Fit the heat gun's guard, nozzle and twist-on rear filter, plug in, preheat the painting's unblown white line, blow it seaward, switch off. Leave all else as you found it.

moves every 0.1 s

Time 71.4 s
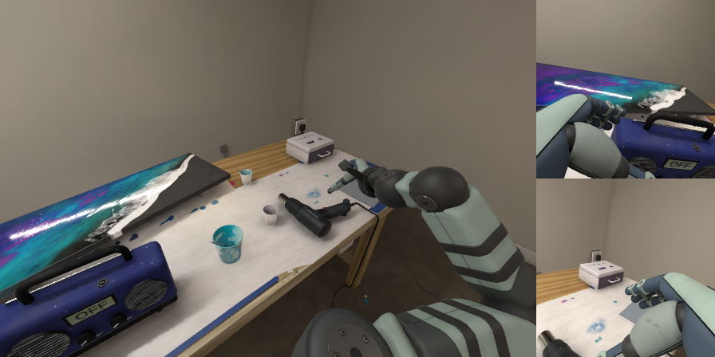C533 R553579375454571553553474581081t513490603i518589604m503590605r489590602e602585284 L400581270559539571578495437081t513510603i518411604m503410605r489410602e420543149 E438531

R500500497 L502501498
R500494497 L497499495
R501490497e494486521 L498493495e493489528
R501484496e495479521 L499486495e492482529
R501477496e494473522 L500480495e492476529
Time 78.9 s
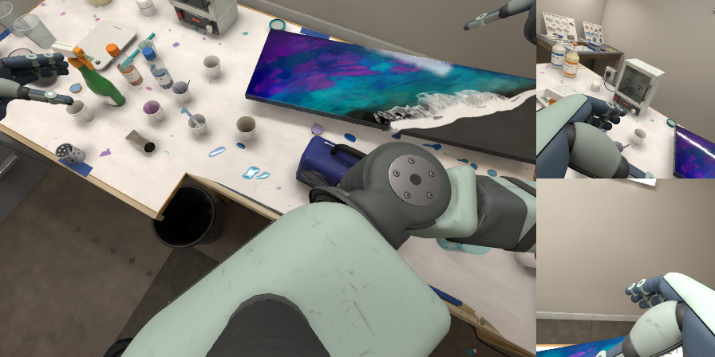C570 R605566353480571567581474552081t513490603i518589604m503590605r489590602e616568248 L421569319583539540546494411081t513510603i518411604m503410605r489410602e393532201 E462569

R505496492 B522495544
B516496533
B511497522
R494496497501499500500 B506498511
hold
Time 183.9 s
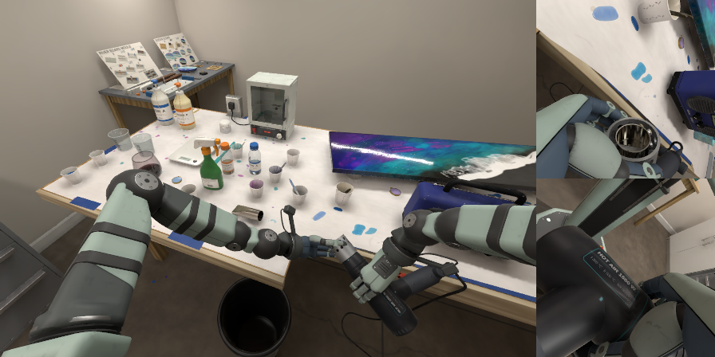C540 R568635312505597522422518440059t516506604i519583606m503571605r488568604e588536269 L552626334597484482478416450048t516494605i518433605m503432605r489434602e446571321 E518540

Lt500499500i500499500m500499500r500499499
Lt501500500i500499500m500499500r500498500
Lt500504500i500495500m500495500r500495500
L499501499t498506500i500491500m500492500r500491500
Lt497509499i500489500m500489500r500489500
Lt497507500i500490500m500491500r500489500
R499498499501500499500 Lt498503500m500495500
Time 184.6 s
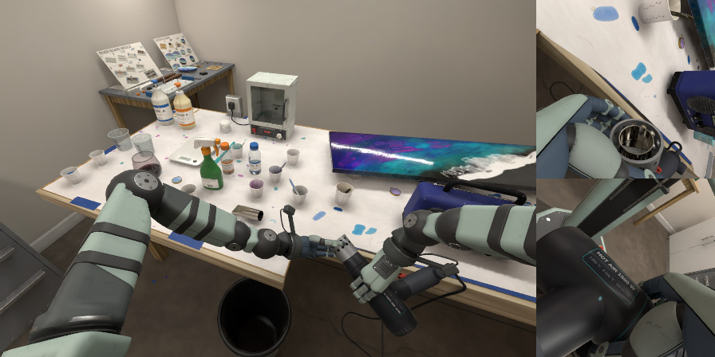C540 R568635312505597522422518440059t516506604i519583606m503571605r488568604e588536268 L552626334597484482478416450068t514502604i518422605m503421605r489422602e445571321 E518540

hold
hold
hold
L480497508t500497500i500504500m500503500r501504500
L461493517t500495500i500505500m500505500r501505500
L453487522
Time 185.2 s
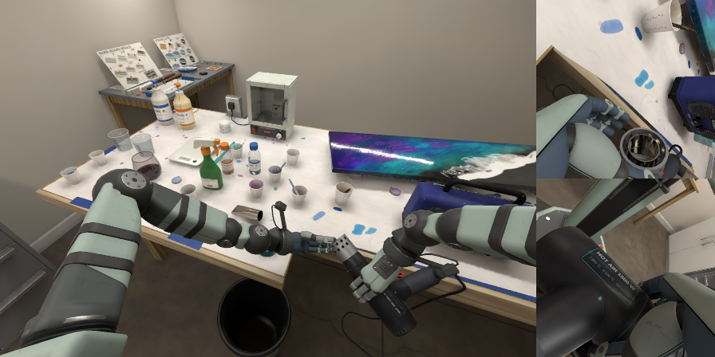C540 R568635312504597523422518440059t516506604i519583606m503571605r488568604e588536268 L544625338597485483478416450066t513500605i518422605m503422605r490422602e438570320 E518540

L454483523501501501500t500493501i500503501m500502500r500502500
L458483525506503503500t499499500i500501500m500501500
L461484526511505504500t500494500i500504500m500502500
L466488524514506505500t500486500i500508500m500505500
L471491521515507506500t500502500i500499500m501500500
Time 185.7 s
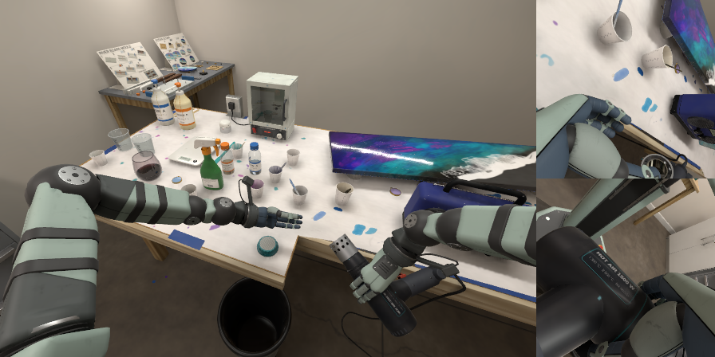C540 R568635312504597523422518440059t517506604i519583606m503571605r488567604e589536268 L524617350597491477479421443056t513494605i518426606m503425605r490424602e424562313 E518540

L474494519516507506500m500499500
L476495517516507506500
L477495517516507506500
L478495517516507507500
L477496517516507507500
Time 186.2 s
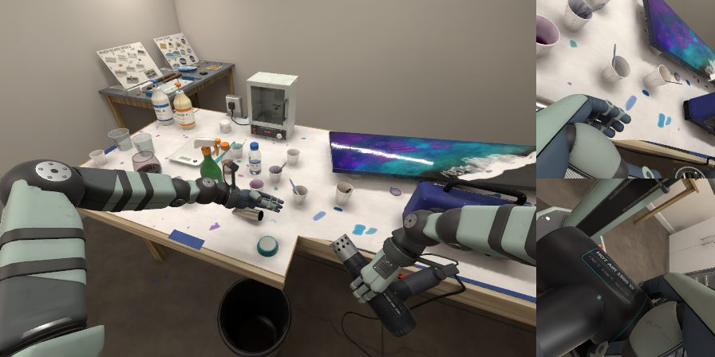C540 R568635312505597523422518440059t517505604i519583606m503571605r488567604e589536268 L510614360592512464479439424060t513497605i518425606m503425605r490424602e421558310 E518540

L477495517516508506500
L477497516515508506500
L477498517516507507500
L478502517516507506500
L477506516516507506500
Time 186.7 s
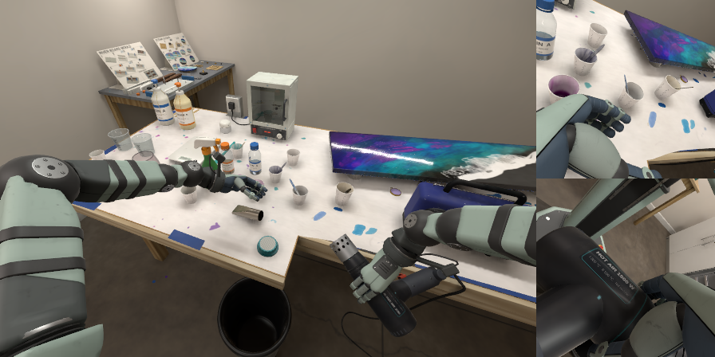C540 R568635312505597523422518440059t517505604i519583606m503571605r488567604e589536268 L498613369585532459474457413060t513497605i518425606m503425605r490424602e422556310 E518540

L477511516515507506500
L477514516516507506500
L477518516516507507500
L477520516516507507500
L478521516516507506500
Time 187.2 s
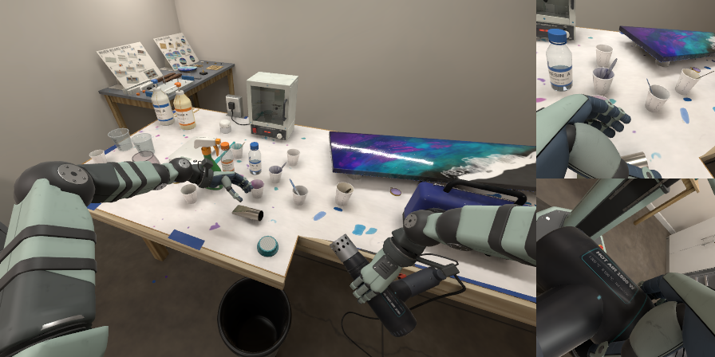C540 R568635312505597523422518440059t517505604i519583606m503571605r488567604e589536268 L485622379573556461465481408060t513497605i518425606m503425605r490424602e424561312 E518540

L477521516516507506500
L478520515515507506500
L481518512514506505500
L488511507509503503500
hold
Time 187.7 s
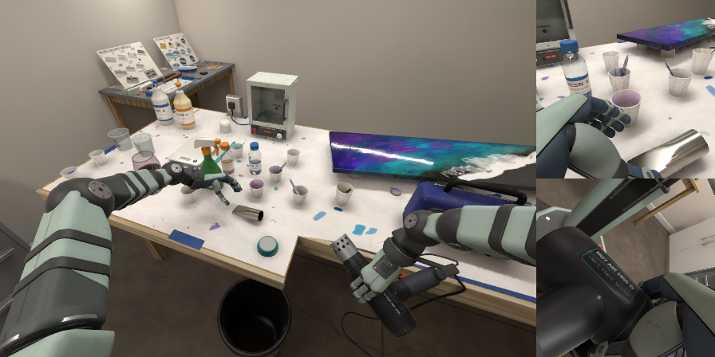C540 R568635312505597523422518440059t517505604i519583606m503571605r488567604e589536268 L474632386563571468456500410060t513497605i518425606m503425605r490424602e425571315 E518540

L500500499
hold
L503502497
L513512492500501500500
L523523486500502500500
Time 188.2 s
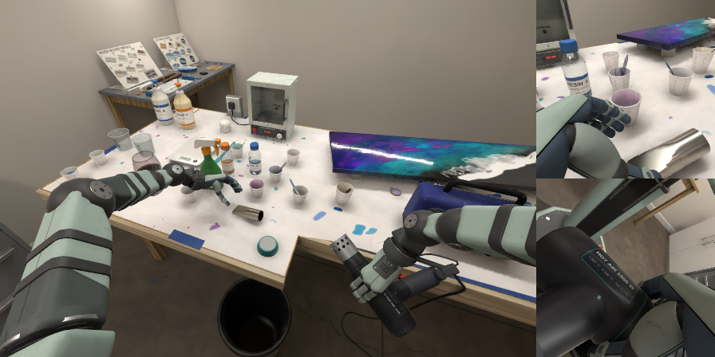C540 R568635312505597523422518440059t517505604i519583606m503571605r488567604e589536268 L476633385563571469456500410060t513497605i518425606m503425605r490424602e426571316 E518540

L526528484500502500500
L523524486
L518520489
L513514492
L507508494
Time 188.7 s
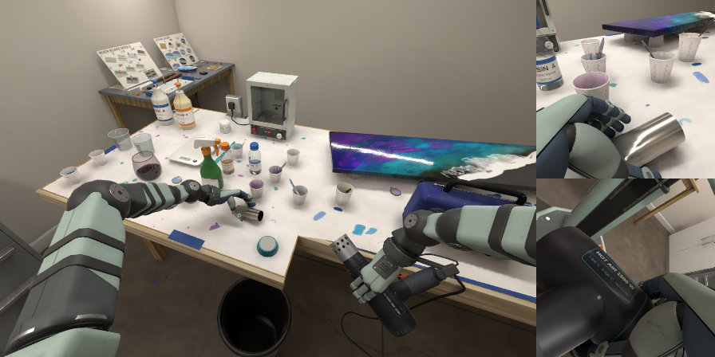C540 R568635312505597523422518440059t517505604i519583606m503571605r488567604e589536268 L487645380563571467454500411060t513497605i518425606m503425605r490424602e430574318 E518540

hold
hold
Lr499501501
Li500501500m500502500r499503501
Lt500497500i500504500m500505500r499506500
Lr499505500
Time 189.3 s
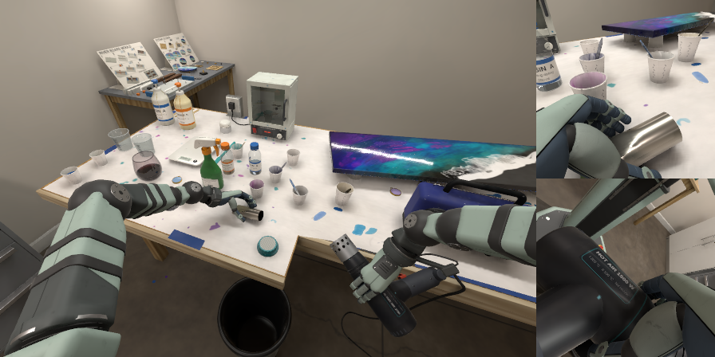C540 R568635312505597523422518440059t517505604i519583606m503571605r488567604e589536268 L487645379563571468454501411056t513496605i518427606m503428605r491425602e431574318 E518540

Li500504500m500505500r499505500
Lt500497500i500504500m500505500r499506500
Li500504500m500505500
Lt500497500i500504500m500505500
Lt500497500i500505500m500505500r499505501
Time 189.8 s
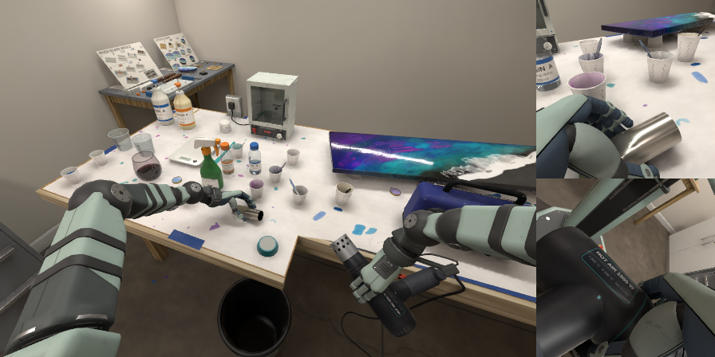C540 R568635312505597523422518440059t517505604i519583606m503571605r488567604e589536268 L487645379563571468454501411046t513492605i518433606m503435605r491428602e431574318 E518540

Lt500497500i500505500m500505500
Lt500497500i500505500m500505500r499505500
Lt500496500i500506500m500505500r499505500
Li500506500m500506500
Lt500496500i500506500m500506500r499505500
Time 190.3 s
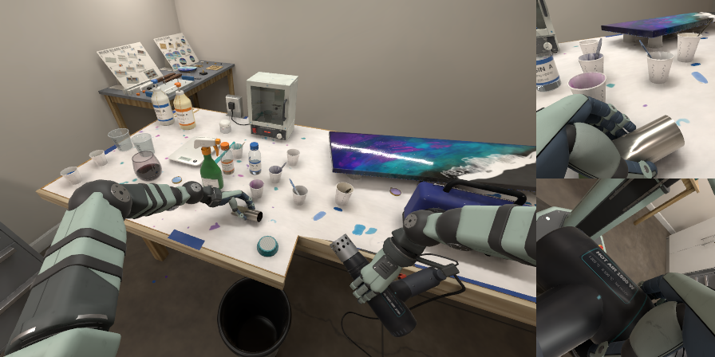C540 R568635312505597523422518440059t517505604i519583606m503571605r488567604e589536268 L487645379563571468454501411035t513489605i518441606m503441606r491431602e431574318 E518540

Lt500501500i500506500m500500499
Lt500499499i500502499m500502499r499505500
Lt500485498i500507498m500505498r499507500
Lt502471493i499513495m500509497r499510500
Lt503463488i499518493m501511496r499512500
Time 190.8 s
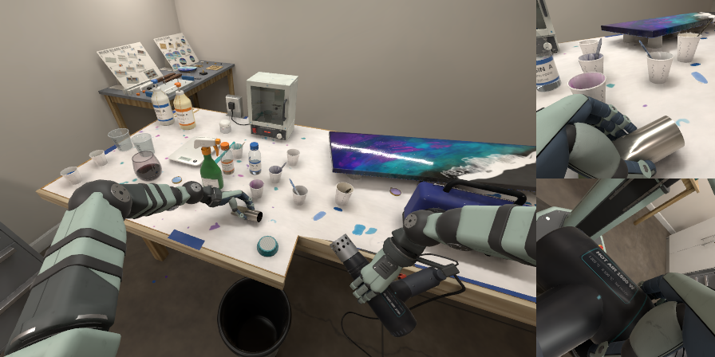C540 R568635312505597523422518440059t517505604i519583606m503571605r488567604e589536268 L488645379563571468454501411032t513487604i517443605m503442605r491437602e431574318 E518540

Lt503465489i499519493m501512496r499512500
Li500521493m501514495r499508501
Lr499502499
Lr499503499
hold
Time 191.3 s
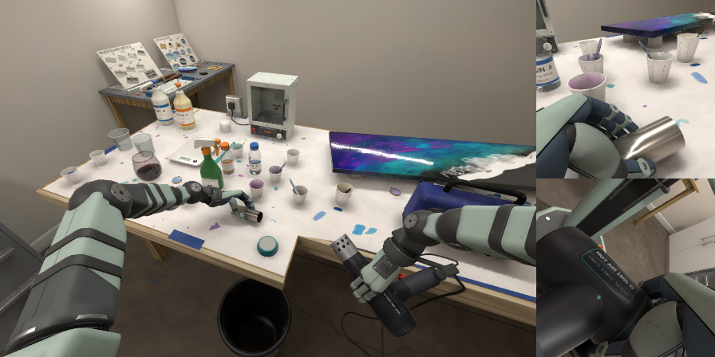C540 R568635312504597523422518440059t517505604i519583606m503571605r488567604e588536268 L488645379563571468454501411031t513487605i520444605m504443606r490442602e431574318 E518540

Lt503465488r500502499
hold
L499500498
L499480498r499501500
L501458498500501500500
L508450496506503498500t502469490i497518493m500513495
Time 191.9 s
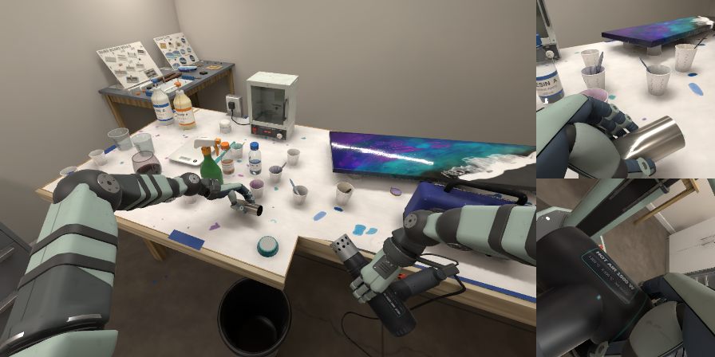C540 R568635312505597523422518440059t517505604i519583606m503571605r488567604e589536268 L488634379563571468453501412031t513487605i520444606m504442606r490442602e429568316 E518540

L515459491511505497500t502475494i497515495m500511496r501500500
L520472490515507495500
L523481490517508494500i499515495
L523489490517508494500t501475494i500514496m501510497r499503499
L523490489518508494500
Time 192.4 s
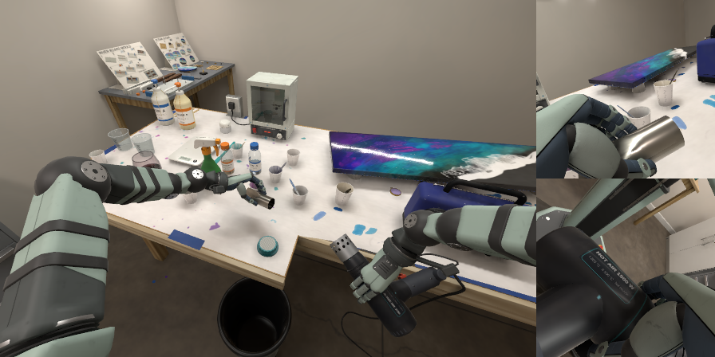C540 R568635312504597523422518440059t517505604i519583606m503571605r488567604e589536268 L498623376566572478445526421031t514487605i517444606m503443606r490442602e429560315 E518540

L522491488518507494500
L523491488518507494500
L524491489518508494500
L523491490517508494500
L522492489517507494500
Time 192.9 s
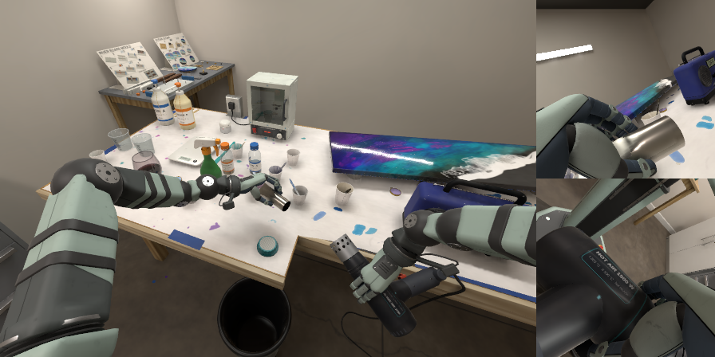C540 R568635312505597523422518440059t517505604i519583606m503571605r488567604e589536268 L511618371571570493439557445031t514487605i518444606m504443606r489443602e432562316 E518540

L522491489517507494500
L523491489518507494500
L523492489518508494500
L522492489517508494500
L522492489517507494500
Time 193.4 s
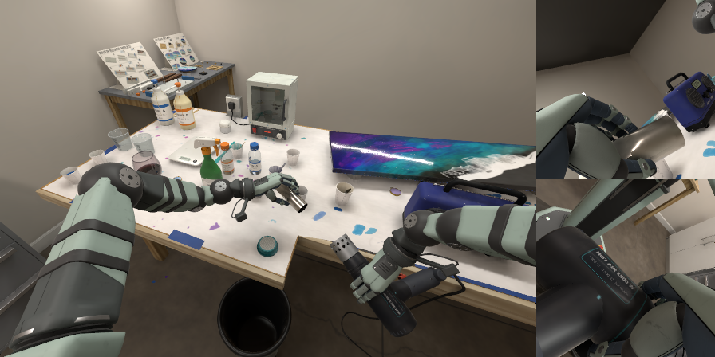C540 R568635312505597523422518440059t517505604i519583606m503571605r488567604e588536268 L523613366578562504441576474031t514487605i518444606m504443606r489443602e438566319 E518540

L524493487517507494500
L526495483517507494500
L528501475513506496500
L528507468508504497500
L522510470504502499500
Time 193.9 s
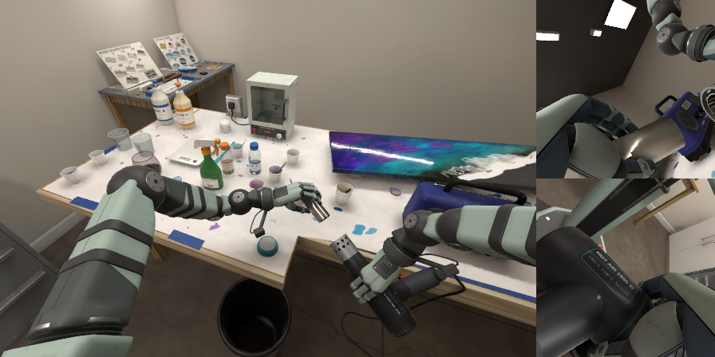C540 R568635312504597523422518440059t517505604i519583606m503571605r488567604e588536268 L537613355583554509446584498031t514487605i518444606m504443606r489443602e447569321 E518540

L515509476
L507505487t500475494i499514495m500510496r501502500
L502502494
hold
hold
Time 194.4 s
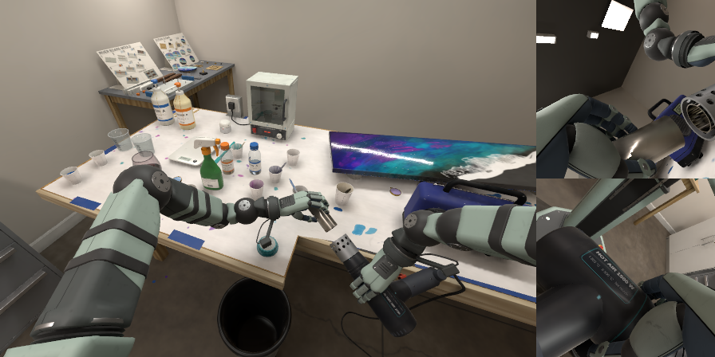C540 R568635312504597523422518440059t517505604i519583606m503571605r488567604e588536268 L540614351583555509445584499031t513487605i518444605m503443606r490443602e450569322 E518540

L501502493501499500500e498498500
L503505487501498499500
L504506483501498499500
L504505484501498500500
L502504490
